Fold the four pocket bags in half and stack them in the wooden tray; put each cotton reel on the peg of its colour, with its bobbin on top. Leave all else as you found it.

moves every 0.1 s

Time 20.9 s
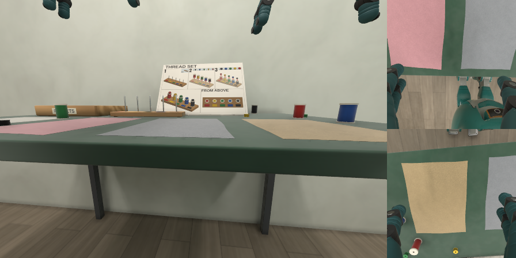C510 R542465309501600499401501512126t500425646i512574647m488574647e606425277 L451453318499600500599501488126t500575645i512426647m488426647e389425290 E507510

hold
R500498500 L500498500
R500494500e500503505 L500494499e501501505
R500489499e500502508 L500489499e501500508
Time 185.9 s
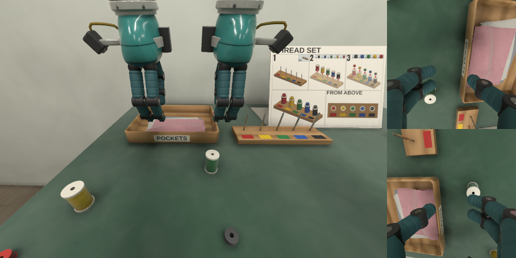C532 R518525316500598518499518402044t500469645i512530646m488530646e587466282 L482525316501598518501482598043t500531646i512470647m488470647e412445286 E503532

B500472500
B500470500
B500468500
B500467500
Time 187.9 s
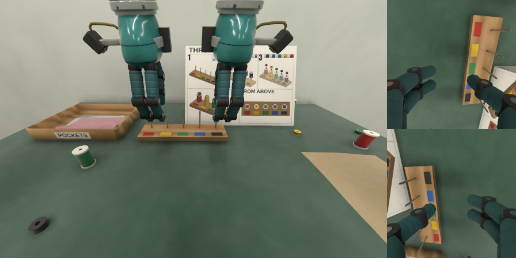C532 R515528317500598518500518402044t500469645i512530646m488530646e584469284 L480528317500598518500482598044t500531646i512470647m488470647e409448287 E503532

B500464500
B500465500
B500466500
B500467500
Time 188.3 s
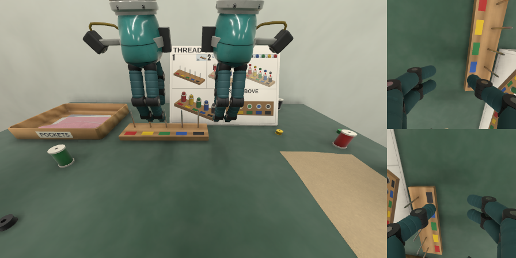C532 R518528314500598518498518402044t500469645i512530646m488530646e587469280 L483528314501598518502482598044t500531646i512470647m488470647e412448285 E503532

B500469500
B500471500
B500472500
B500474500
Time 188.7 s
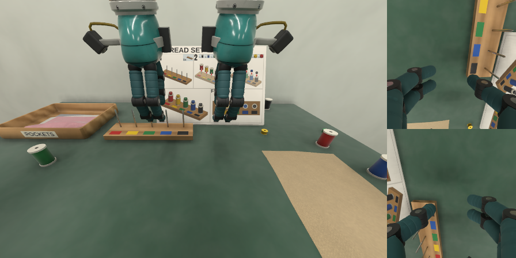C532 R515524314500598518499518402044t500469645i512530646m488530646e584465281 L479524315500598518501482598044t500531646i512470647m488470647e409445284 E503532

B500476500
B500479500
B500481500
B500483500
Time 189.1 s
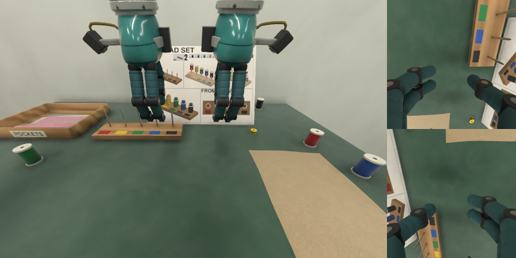C532 R518532314500598518499518402044t500469645i512530646m488530646e588473281 L482532315500598518501482598044t500531646i512470647m488470647e413453285 E503532

B500485500
B500488500
B500490500
B500493500
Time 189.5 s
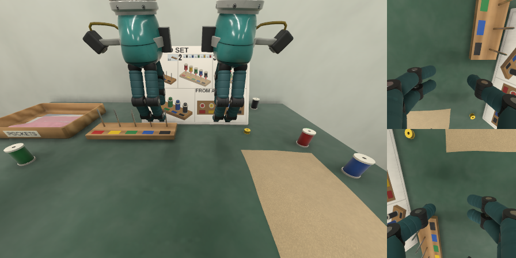C532 R518528315500598518500518402044t500469645i512530646m488530646e588470281 L482528315500598518500482598044t500531646i512470647m488470647e413449284 E503532

B500495500
hold
hold
hold
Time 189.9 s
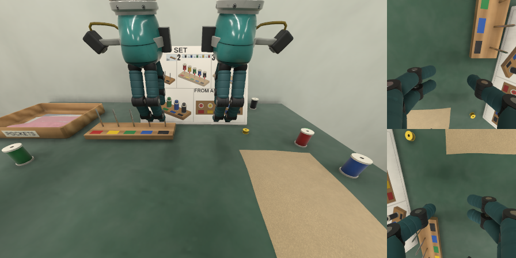C532 R517528315500598518500518402044t500469645i512530646m488530646e588470281 L482528315500598518500482598044t500531646i512470647m488470647e413449284 E503532

R502500499 L502500499
R506501497499500500500 L506501498499500500500i500499500m500499500
R516502494498501500500 L515502494498501500500
R525504490497501500500t500499500i500501500m500501500 L523504490497501500500t500501500
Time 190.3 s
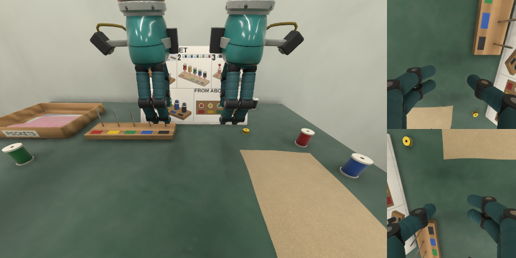C532 R522529313500599516499516401044t500469645i512530646m488530646e591470280 L486529313501599516501484599044t500531646i512470647m488470647e416449285 E503532

R534505486497501500500 L531505487497501500500i500499500
R540506484496501500500i500502500m500502500 L536505485496501500500i500499500m500499500
R542506483496501500500t500499500i500501500 L538506484496501500500t500501500
R543506482495502500500t500499500i500501500 L539506484496501500500t500501500i500499500m500498500
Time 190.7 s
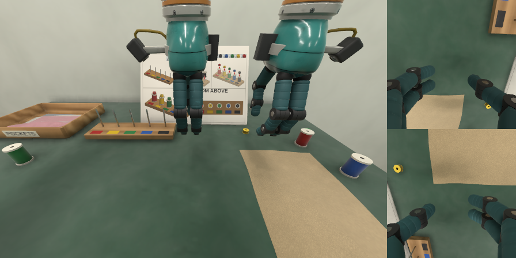C532 R539532305500599511497511401046t500468645i512531646m488531646e606470272 L502532307501599510502490599046t500532646i512469647m488469647e429452289 E503532

R542506482495502500500i500501500 L539506484495502500500i500499500
R542506483495501500500t500499500m500501500 L539506484495502500500t500502500i500498500
R542506483495501500500t500499500i500501500 L538507484496501500500t500501500
R542506483495501500500t500498500i500501500 L538506485496501500500t500501500m500499500
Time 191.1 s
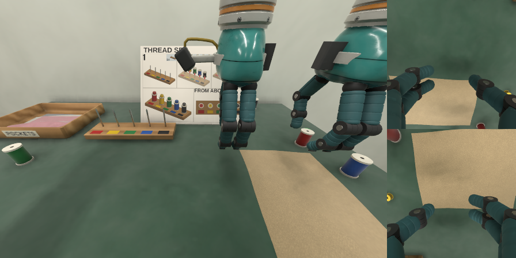C532 R557534298500600503495503400048t500467645i512532646m488532646e620469260 L518534300500600504504496600048t500533645i512468647m488468647e445456291 E503532

R540508483496501500500i500501500 L536508485496502500500t500501500
R537511484496501500500t500499500e521493472 L534511485496502500500
R531516486e516495476 L530516486e531510496
R526520488 L525520487
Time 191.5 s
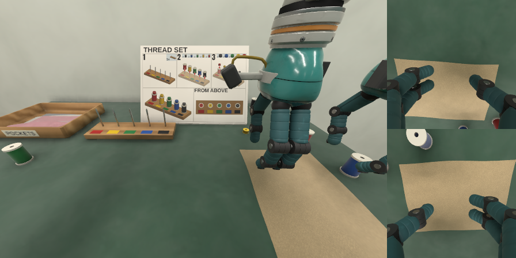C532 R572540291500600499494499400049t500466645i512533646m488532646e629467248 L532540294500600499506501600050t500534645i512467647m488467647e459461290 E503532

R522522489 L521522489
R518524490 L517524490
R511525493 L511525493
R506525497 L507524497
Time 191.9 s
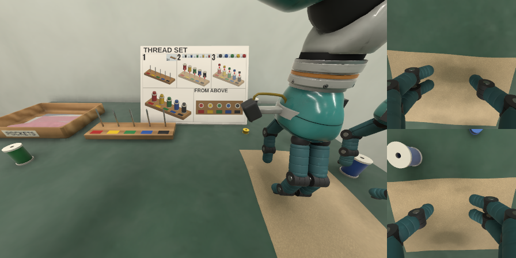C532 R579550287500600499494499400049t500466645i512533646m488532646e633469242 L539550290500600499506501600050t500534645i512467647m488467647e468467288 E503532

R502522499 L503522499
R501517500 L500517500
R500511500500501500500 L500511500
R500506500 L500506499
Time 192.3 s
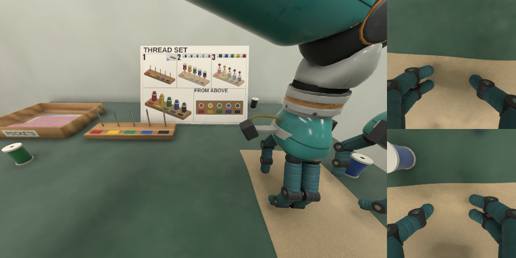C532 R579557287500600499494499400049t500466645i512533646m488532646e633473242 L539556290500600499507501600050t500534645i512467647m488467647e469472287 E503532

hold
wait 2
R500501500 L500501501
R500503500 L500503501
R500506499500501500500 L500506500
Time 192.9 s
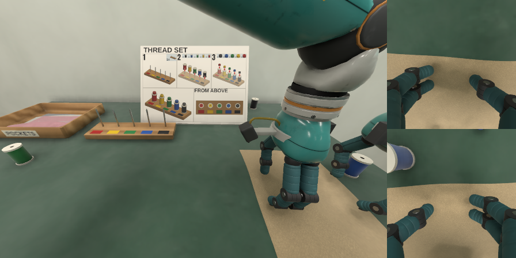C532 R579557287500600499494499400049t500466645i512533646m488532646e633474242 L539557290500600499507501600050t500534645i512467647m488467647e470472287 E503532

R500509498 L500508500500501500500
R500509499500501500500 L500509501
R500509499500501500500 L500508501499501500500
R500507499 L500507500
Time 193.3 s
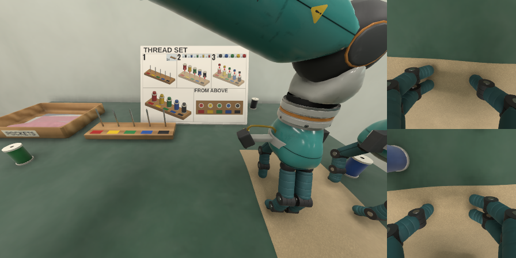C532 R579561287500600499492499400049t500466645i512533646m488532646e632476243 L539561291500600499508501600050t500534645i512467647m488467647e470475287 E503532

R501506500 L500506500
R501504500 L501504500
R500503500 L500503500
hold
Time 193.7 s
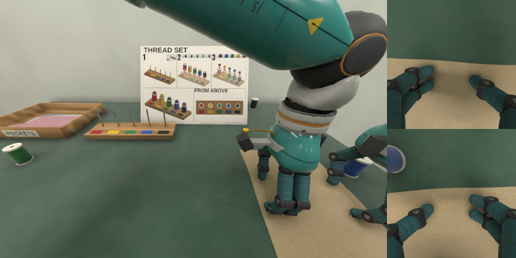C532 R579563287500600499492499400049t500466645i512533646m488532646e632476243 L539562291500600499508501600049t500534645i512467647m488467647e470476287 E503532

L500502500500500500500i500501500m500501500
R500502501t500506499i500496500m500496500 L500502501t500495499i500504499m500505499
R500502502t500514497i500490498m500490498 L500502502t500489498i500509498m500509498
R500502503t500522494i500483497m500484497 L500502503t500480495i500515497m500515496
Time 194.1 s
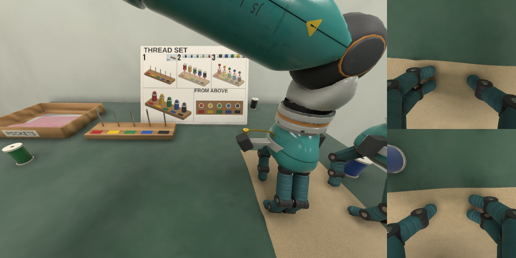C532 R579563287500600498492498400037t500474644i512529645m488527645e632477243 L539563291500600499508501600038t500528644i512472646m488473646e470476287 E503532

R500501504t500524492i500478495m500481495 L500501504t500475492i500520495m500519495
R500500504t500517494m500485496 Lt500482494i500516496m500516496
R500500503t500488505i500506503m500507503 L500500503t500491497i500510498m500509498
R500500502 Lt500502502i500500501m500500501
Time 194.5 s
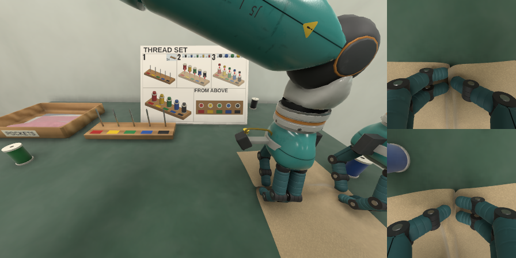C532 R579563288500600499492499400014t500485641i512517644m488517644e632477244 L539563292500600499508501600001t500507638i512489642m488489642e470476287 E503532

L500500501t500512506i500491504m500491504
Ri500508502m500506502 Lt500518507i500486505m500486505
R501501500t500498501i500504501m500502501 Lt500513505i500490503m500490503
Rt500498501i500503501 Lt500508503i500494502
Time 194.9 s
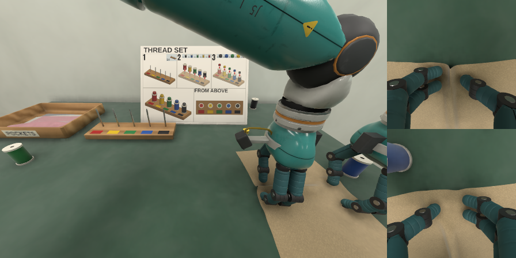C532 R579563289500600499492499400030t500476645i512523646m488523646e632477244 L539563292500600499508501600026t500521644i512479646m488478646e470476287 E503532

Rt500501500i500500501m500499500 Lt500505502i500496501m500497501
Rt500504499i500496499m500496499 Lt500505502i500497501m500499501
Rt500509497i500493498m500493498 Lt500503501i500498500
Rt500515495i500488497m500488497 Lt500497499i500503499m500503499
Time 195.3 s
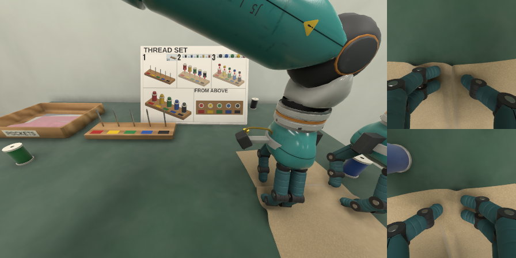C532 R580563289500600499492499400020t500481643i512519645m488519645e632477244 L539562292500600499508501600028t500522645i512477646m488477647e470476287 E503532

Rt500514495i500488497m500489497 Lt500493498i500507498m500506498
Rt500508498i500493498 Lt500490497i500509498m500508497
Rt500501501i500498500m500498500 Lm500507498
Rt500497503i500501502 Lt500493498i500506499m500506499
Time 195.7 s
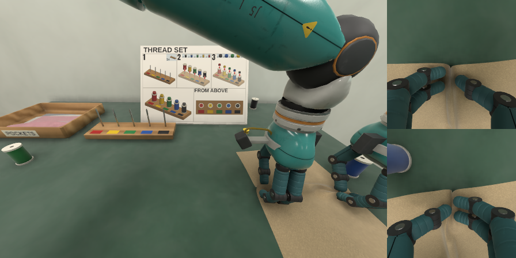C532 R580563288500600499492499400002t500491641i512511643m488511643e632477244 L539563292500600499508501600011t500513642i512485644m488484644e470476287 E503532

Rt500495503i500503502m500503502 Lt500495499i500505499m500505499
Rt500494503i500504502m500505502 Lt500507503i500497502m500498502
Rt500493503i500505502m500506503 Lt500505503i500497502
Rt500496502m500504502 Lt500500501i500500501m500500501
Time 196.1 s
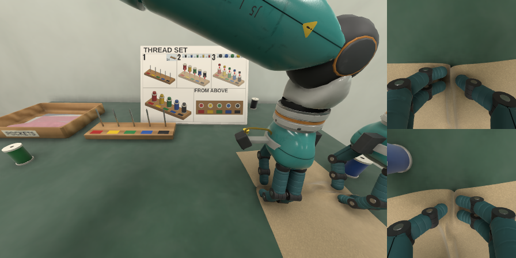C532 R580563289500600499492499400013t500485644i512514645m488515646e632477244 L539563292500600499508501600013t500515644i512485645m488484646e470476287 E503532

Rt500501500i500499500m500499500 Lt500491497i500506498m500506498
Rt500507498i500495499m500494499 Lt500486494i500510496m500511496
Rt500510497i500493498m500492498 Lt500490496i500508497m500509497
Rt500511496i500492497m500491497 Lt500493497i500507498m500507498
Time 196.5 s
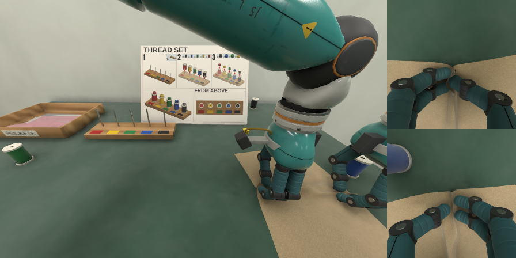C532 R580563289500600499492499400001t500492642i512510645m488510645e632477244 L539563292500600499508501600000t500505640i512492643m488491643e470476287 E503532

Rt500516493i500487495m500487495 Lt500488494i500511496m500511496
Rt500516492i500486494m500486494 Lt500487493i500512495m500512495
Ri500487495 Lt500486493i500512495m500512495
Rt500514492i500487495m500488495 Li500512495
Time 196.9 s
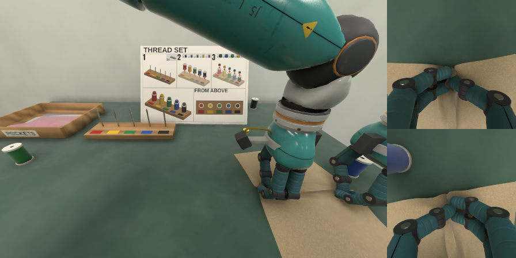C532 R580563289500600499492499400000t500497641i512506643m488505643e632477244 L539563292500600499508501600000t500504641i512493644m488492644e470476287 E503532

Rm500488495 Lm500512495
Lt500486493i500513495m500513495
Ri500487494m500488494 Lm500513494
Rt500515491 Lt500485492
Li500514494m500514494
Rm500488494
Rt500515492 Lt500484491
R500499500t500509496i500493497m500493497 Li500514493
R500497500t500497501i500503501m500503501 Lm500514493
